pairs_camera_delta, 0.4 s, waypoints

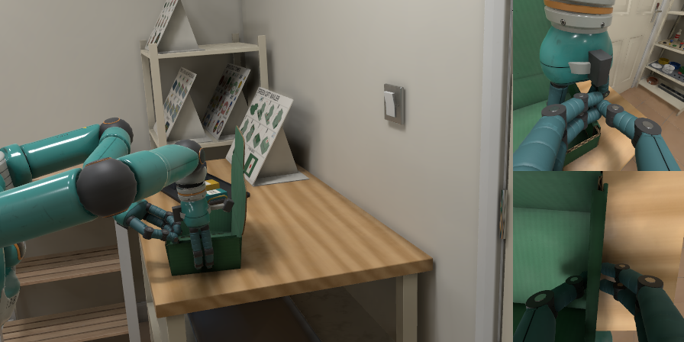R -116 194 1330, 11 95 29, 25 26 -93, 6, tips 0 -15 145, 12 9 146, -12 7 144. L -176 135 1304, 86 44 -26, -39 26 -88, 0, tips 0 6 145, 12 -3 146, -12 -3 146. Base. Camera 539, -6 -97 -25

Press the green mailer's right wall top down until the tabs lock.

R: position x=+0 y=+2 z=+0 rotation rx=-0.1 ry=-0.1 rz=+0.1 grip=-6 thumb thumb_x=+0 thumb_y=+3 thumb_z=-1 index index_x=+0 index_y=-3 index_z=-1 middle middle_x=+0 middle_y=-2 middle_z=-1 | L: position x=+1 y=+14 z=+4 rotation rx=+0.0 ry=-0.1 rz=+0.3 thumb thumb_x=+0 thumb_y=-2 thumb_z=-1 index index_x=+0 index_y=+2 index_z=-1 middle middle_x=+0 middle_y=+1 middle_z=+0
